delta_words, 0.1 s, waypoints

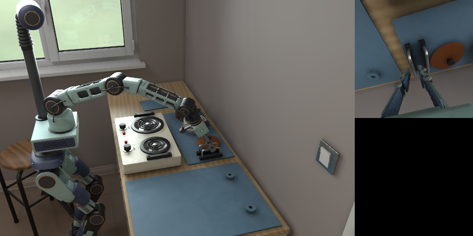R 169 926 1347, 45 88 13, -28 0 96, 26. Base. Camera 1009, 0 49 87, 100 0 0

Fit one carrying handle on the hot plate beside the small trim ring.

R down 9 tipaway 0 B500500500
